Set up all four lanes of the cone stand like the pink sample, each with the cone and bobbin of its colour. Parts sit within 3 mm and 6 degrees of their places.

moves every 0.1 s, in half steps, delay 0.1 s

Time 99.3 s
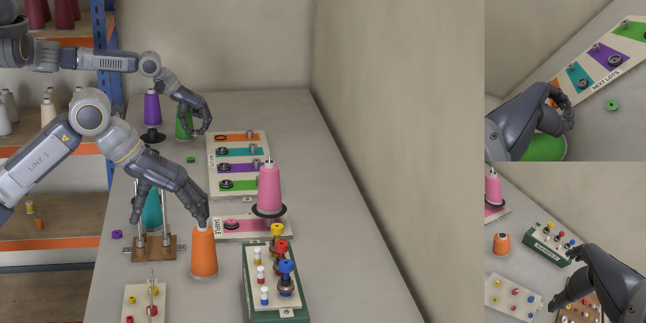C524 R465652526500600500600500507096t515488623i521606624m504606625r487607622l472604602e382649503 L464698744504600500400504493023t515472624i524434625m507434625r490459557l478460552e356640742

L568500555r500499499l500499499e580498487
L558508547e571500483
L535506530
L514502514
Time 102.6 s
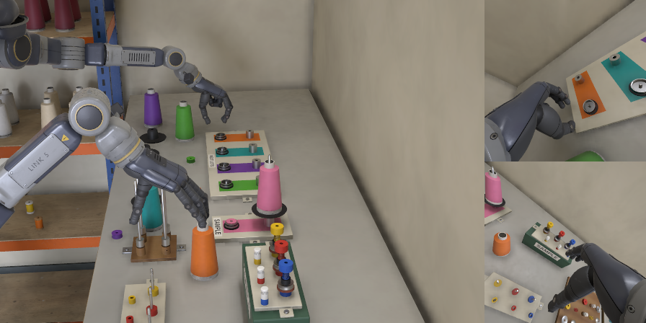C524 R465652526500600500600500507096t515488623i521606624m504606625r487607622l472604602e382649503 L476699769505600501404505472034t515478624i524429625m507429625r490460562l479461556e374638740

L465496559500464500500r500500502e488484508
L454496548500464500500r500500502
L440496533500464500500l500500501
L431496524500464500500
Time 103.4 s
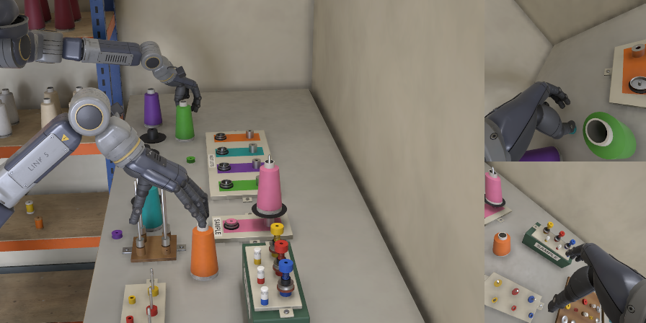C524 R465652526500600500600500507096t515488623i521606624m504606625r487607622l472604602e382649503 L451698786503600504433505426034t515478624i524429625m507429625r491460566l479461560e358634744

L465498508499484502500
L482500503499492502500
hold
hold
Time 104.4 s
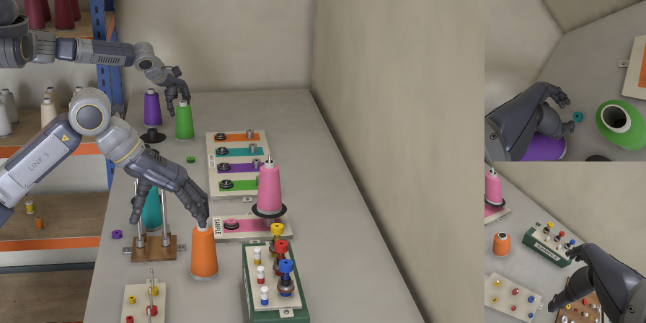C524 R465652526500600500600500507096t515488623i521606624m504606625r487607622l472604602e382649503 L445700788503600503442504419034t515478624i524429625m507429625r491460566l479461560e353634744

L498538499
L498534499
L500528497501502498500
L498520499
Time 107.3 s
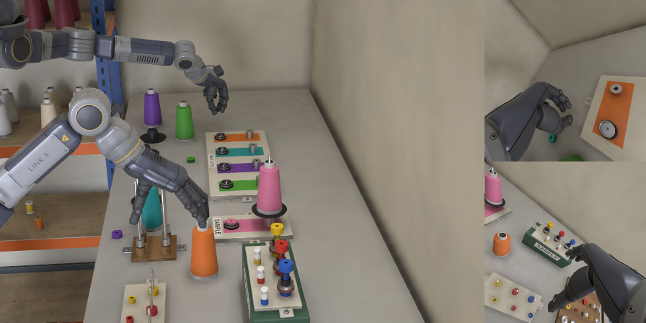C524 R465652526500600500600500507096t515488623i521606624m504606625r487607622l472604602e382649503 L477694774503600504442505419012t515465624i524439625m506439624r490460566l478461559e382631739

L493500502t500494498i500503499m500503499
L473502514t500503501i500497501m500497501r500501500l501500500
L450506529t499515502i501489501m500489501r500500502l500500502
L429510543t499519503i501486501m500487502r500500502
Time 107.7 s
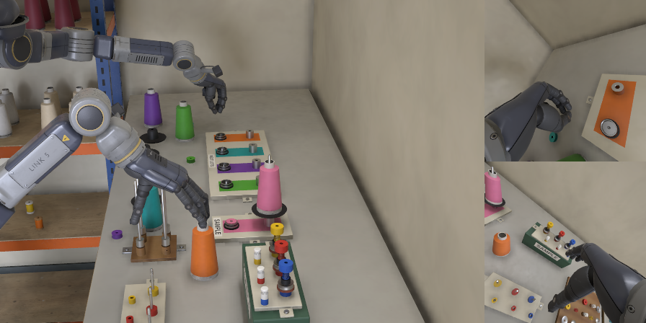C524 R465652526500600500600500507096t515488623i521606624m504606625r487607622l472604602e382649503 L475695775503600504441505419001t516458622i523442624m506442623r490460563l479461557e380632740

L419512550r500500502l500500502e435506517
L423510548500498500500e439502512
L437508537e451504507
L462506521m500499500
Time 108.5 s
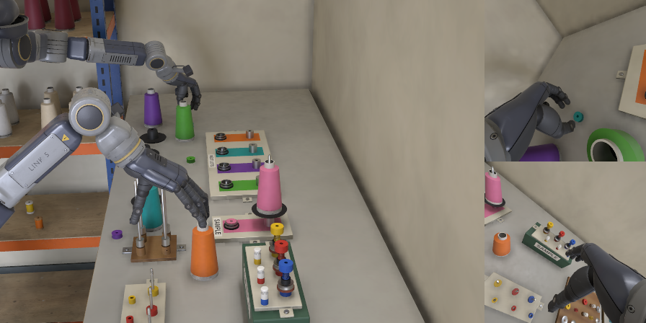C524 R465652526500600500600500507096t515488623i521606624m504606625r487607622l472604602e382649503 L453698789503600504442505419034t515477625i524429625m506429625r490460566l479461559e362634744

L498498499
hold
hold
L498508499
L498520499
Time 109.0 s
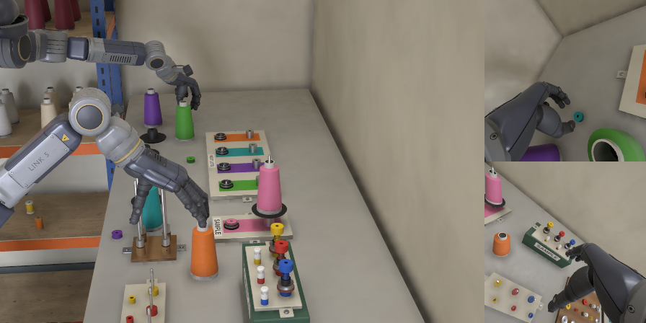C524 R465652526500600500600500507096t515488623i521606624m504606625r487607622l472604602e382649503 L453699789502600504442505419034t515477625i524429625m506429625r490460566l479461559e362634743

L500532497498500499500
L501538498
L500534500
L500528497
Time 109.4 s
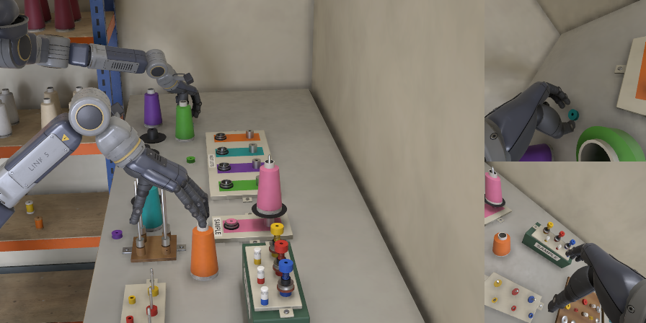C524 R465652526500600500600500507096t515488623i521606624m504606625r487607622l472604602e382649503 L454706789503600503442504419034t515477625i524429625m506429625r490460566l479461559e363637742

L498520499
L498512499t500495500i500504500m500504500
L497506500t500494500i500511500m500511500
L497502500t500494500m500507500
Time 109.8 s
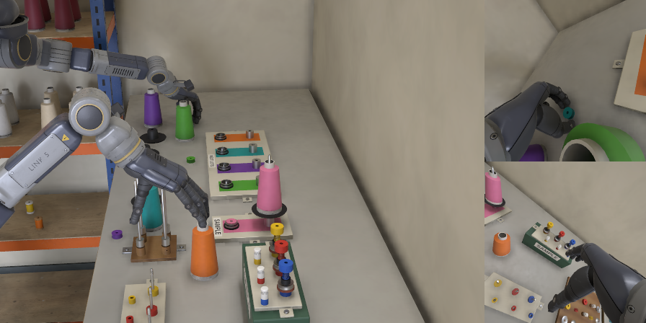C524 R465652526500600500600500507096t515488623i521606624m504606625r487607622l472604602e382649503 L454710789503600503442504419029t515475625i524431625m506431626r490460566l479461559e364640741

Lt500495500i500505500m500506500
Lt500499500m500501500
Lt500495498i499502499m500503499
Lt501490497i499504499m500504498r500499498l500500498
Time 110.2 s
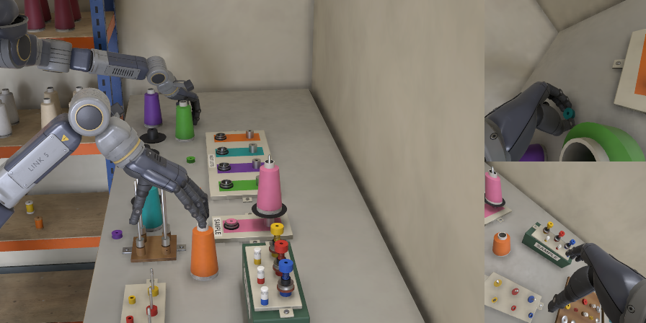C524 R465652526500600500600500507096t515488623i521606624m504606625r487607622l472604602e382649503 L454710789503600503442504419021t515473625i524438626m506437626r490460566l479461559e364640741

Lt501488496i499505498m500505497r500500497
L498500499t501489497m500505498r500500497l501500497
L498498499i499506498r500500497
L498490499r500500497l501499498e502488504
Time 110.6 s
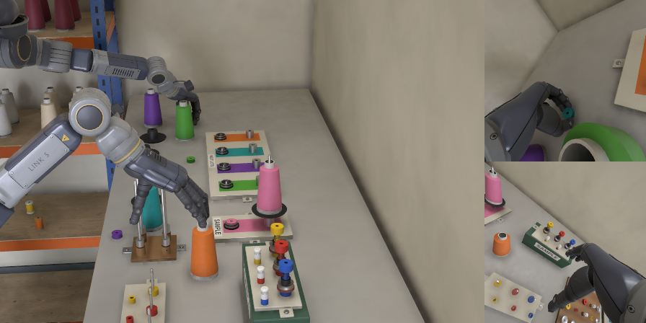C524 R465652526500600500600500507096t515488623i521606624m504606625r487607622l472604602e382649503 L454710789503600503442504419018t515471624i524438625m506438625r490460563l479461557e364640741

L501478498m500506498r500500497l500500498
L512466492
L525462482r500499497l500500498
L549464468
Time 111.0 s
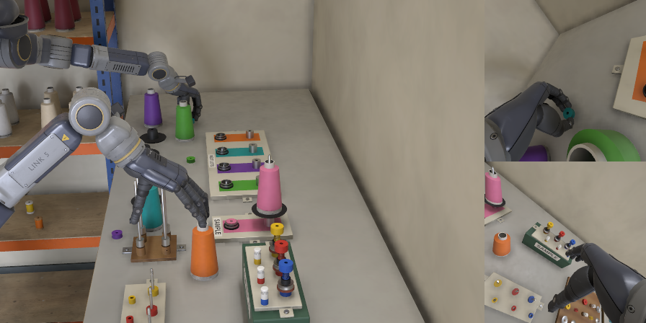C524 R465652526500600500600500507096t515488623i521606624m504606625r487607622l472604602e382649503 L457704787503600503442504418018t515471624i524438625m507438625r490460559l479460554e365637742

L566468456r500499498l500499498
L576470451e570482487
L577472449r500499498e573482482
L572474445l500499499e572484478
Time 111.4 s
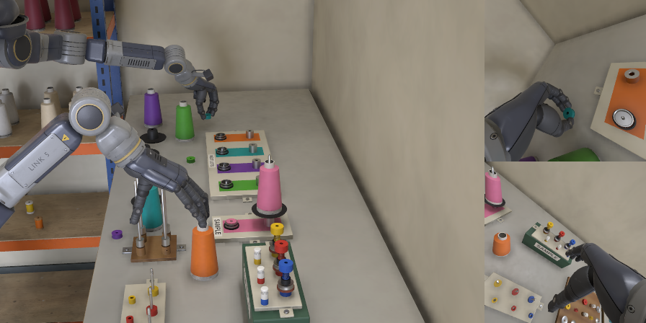C524 R465652526500600500600500507096t515488623i521606624m504606625r487607622l472604602e382649503 L471698778503600503442504419018t515471624i524438625m507438625r490459557l478459552e375634741

L563476441
L541484430r499498499l500499499
L518494417
L503502407e508498496
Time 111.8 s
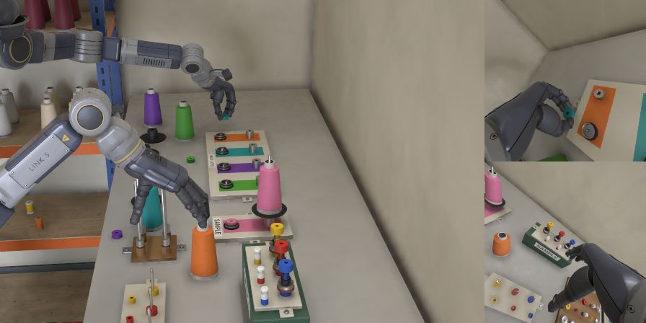C524 R465652526500600500600500507096t515488623i521606624m504606625r487607622l472604602e382649503 L483695764503600503442504418018t515471624i524438625m507438625r490457556l478458551e387632736

L494506403
L492506401
L493506404
L494506415e517504488
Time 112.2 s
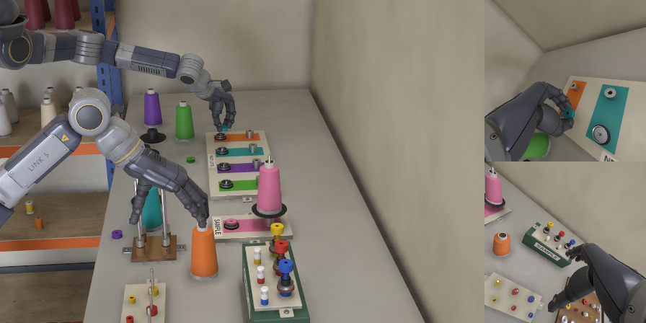C524 R465652526500600500600500507096t515488623i521606624m504606625r487607622l472604602e382649503 L483696742503600504442505418018t515471624i524438625m507438625r490457556l478458551e388633736

L494504431e519500489
L494502457
L495500481
hold
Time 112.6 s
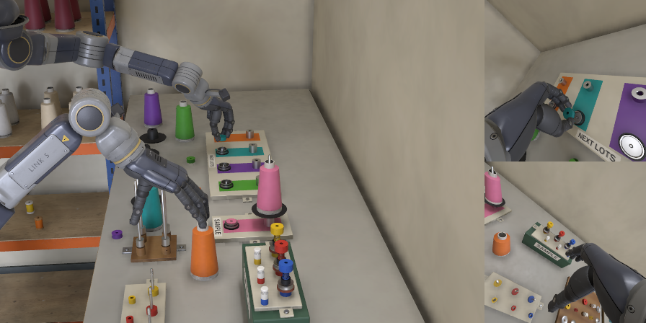C524 R465652526500600500600500507096t515488623i521606624m504606625r487607622l472604602e382649503 L482697729503600504442505418018t515471624i524438625m507438625r490457556l478458551e391634734

hold
hold
L500498500
hold
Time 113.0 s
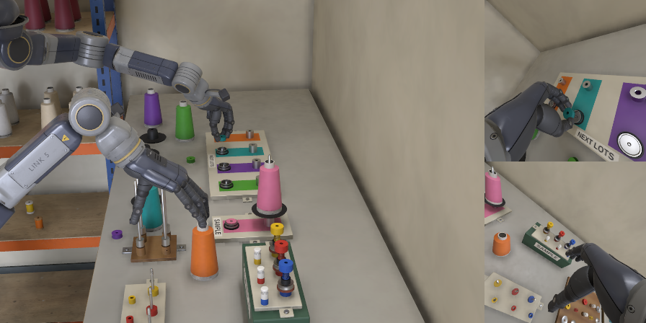C524 R465652526500600500600500507096t515488623i521606624m504606625r487607622l472604602e382649503 L482697729503600503442504418018t515471624i524438625m507438625r490457556l478458551e391634734

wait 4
L496500502
hold
hold
hold
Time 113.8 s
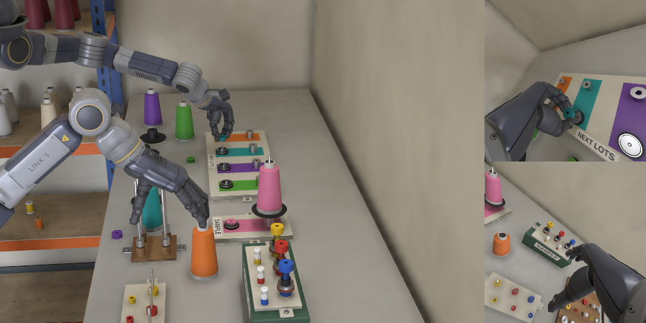C524 R465652526500600500600500507096t515488623i521606624m504606625r487607622l472604602e382649503 L482697729503600503442504418018t515471624i524438625m507438625r490457556l478458551e391634734

L499506502
L499514502
L499520502
L497524503
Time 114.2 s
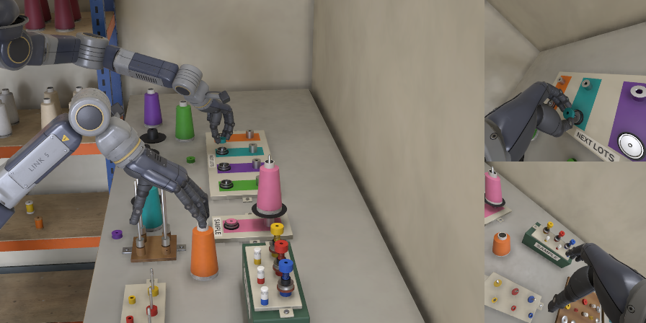C524 R465652526500600500600500507096t515488623i521606624m504606625r487607622l472604602e382649503 L482699729503600503442504419018t515471624i524438625m507438625r490457556l478458551e391635733

L496522502
L497516500500500500500
L497512500
L497506500
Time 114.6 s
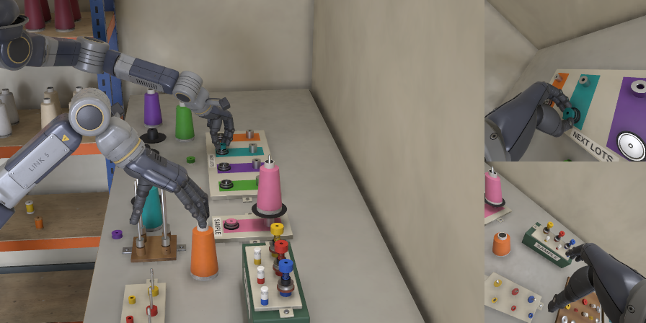C524 R465652526500600500600500507096t515488623i521606624m504606625r487607622l472604602e382649503 L482704730503600503442504419018t515471624i524438625m507438625r490457556l478458551e391637732

hold
hold
L499500502t500495499i500503500m500503499
L499502502t499500500i500501500m500501500
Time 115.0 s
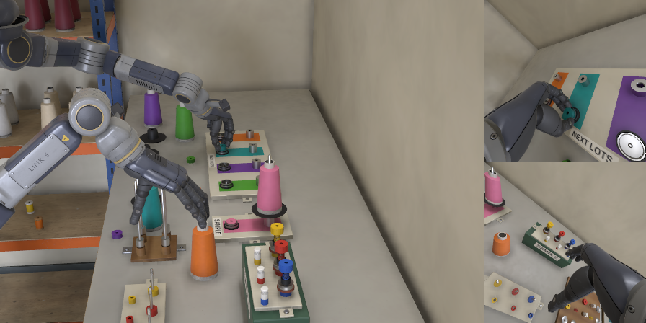C524 R465652526500600500600500507096t515488623i521606624m504606625r487607622l472604602e382649503 L482704730503600503442504419018t515471624i524438625m507438625r490457556l478458551e391638732

Lt500501500i500498500m500498500
Lt500502500i500497500m500497500
Lt500503500i500496500m500495500
L497496500t500499500i500501500m500501500
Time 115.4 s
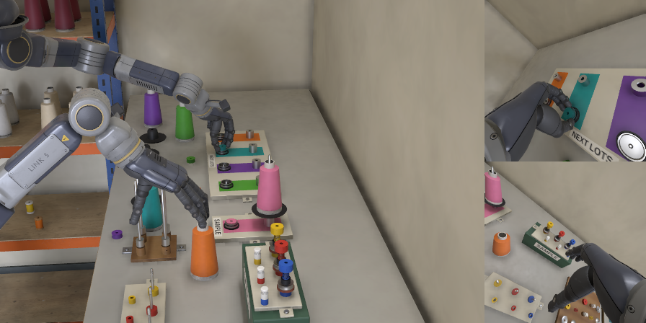C524 R465652526500600500600500507096t515488623i521606624m504606625r487607622l472604602e382649503 L482705730503600503442504418023t515474624i524436625m507436625r490457556l478458551e391638732

L496484499t500504500i500494500m500494500r500502504l500501503
L494472498t500503500m500494500e501482506
L481466492r500502507l501502506e494478511
L463468485r500500504l501501503
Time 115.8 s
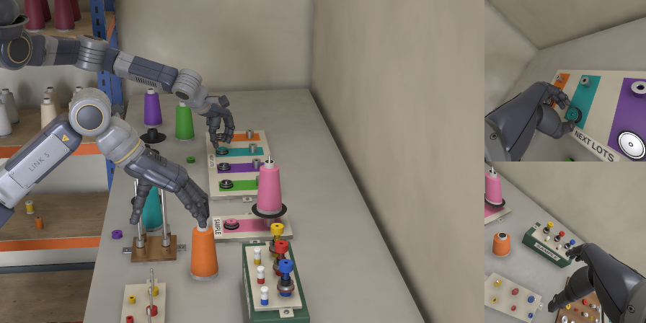C524 R465652526500600500600500507096t515488623i521606624m504606625r487607622l472604602e382649503 L481701729503600503442504418032t515477624i524430625m507430625r490459559l478459554e391636733

L438480478i499499500r500500504l500500503
L420494471l500500502
L420502469r500500502e456502519
L432502473r500500502e466500514
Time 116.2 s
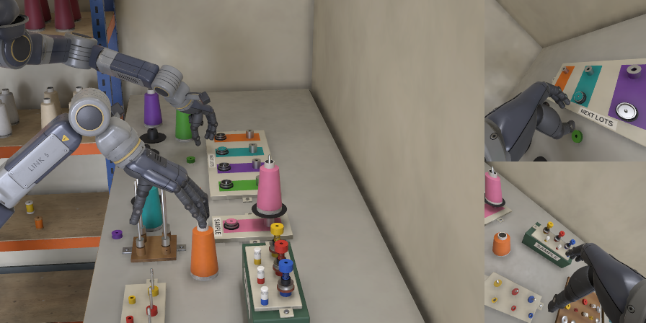C524 R465652526500600500600500507096t515488623i521606624m504606625r487607622l472604602e381649503 L467698724503600503442505418034t514478624i523429625m507429625r490459564l478460558e382636738

L457502483l501500501
L481500492r500501501
L491500498
Ll500501501
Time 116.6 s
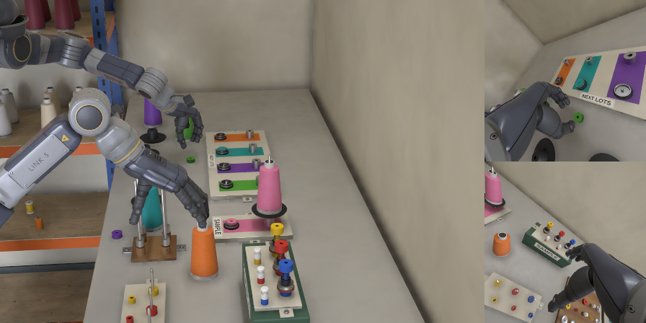C524 R465652526500600500600500507096t515488623i521606624m504606625r487607622l472604602e382649503 L459698721503600503442505419034t514478624i523429625m507429625r490459566l479460559e376636740

hold
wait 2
L498510499
L498522499
L500532500502500501500
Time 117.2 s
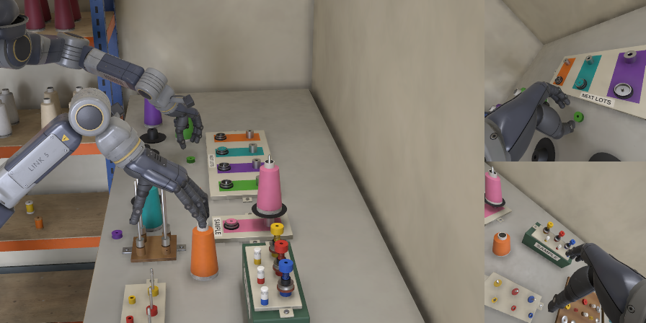C524 R465652526500600500600500507096t515488623i521606624m504606625r487607622l472604602e382649503 L459699720503600503442504419034t514478624i523429625m507429625r490460566l478461560e376636740

L500536500
L498536499
L497530500e504510495
L497520500
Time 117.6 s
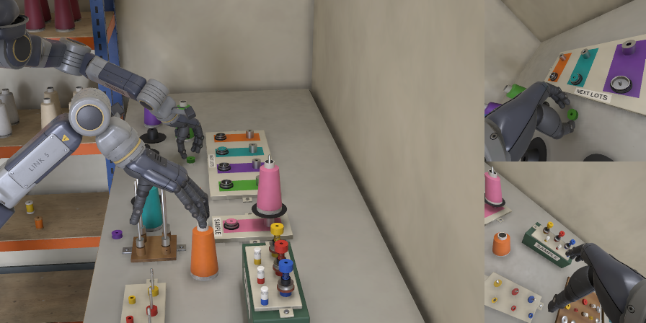C524 R465652526500600500600500507096t515488623i521606624m504606625r487607622l472604602e382649503 L459707720502600504442504419034t514478624i523429625m507429625r490460566l478461560e377641738

L499512502t501496500i500504500m500504500
L498508499t501489500i500511500m500511500
Lt501496500i500502500m500502500l501500499
L497502500t501491498i500503499m499504499r500500497l501499498
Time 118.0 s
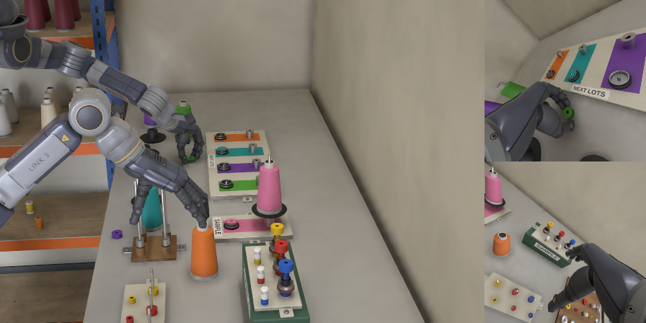C524 R465652526500600500600500507096t515488623i521606624m504606625r487607622l472604602e382649503 L459710720502600504442504419026t515474624i523434625m507433625r490460566l478461560e377642737

Lt501488497i499505498m499505498l501500497
Lr500500497l501500497
L499500502r500500497l501500497
Lr500500497
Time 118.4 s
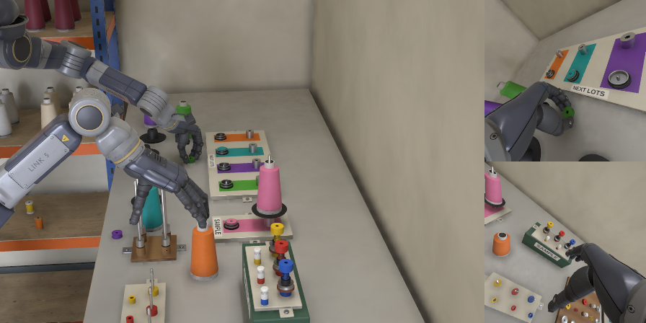C524 R465652526500600500600500507096t515488623i521606624m504606625r487607622l472604602e382649503 L459710720502600504442504419019t515469624i523436625m506436625r490460563l479461557e377642737

Lr500500497l500500498
Lr500499497l500500498
L499490502
L498480499r500499498l500499498
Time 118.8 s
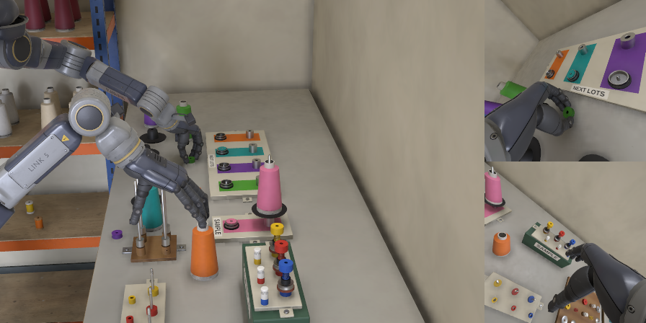C524 R465652526500600500600500507096t515488623i521606624m504606625r487607622l472604602e382649503 L459710720502600504442504419019t515469624i523436625m506436625r490460559l479461554e377642737

L504468488500504500500
L514460473500506500500
L526460452500510500500r500499499l500499499e539484490
L536462434500516500500e552482483
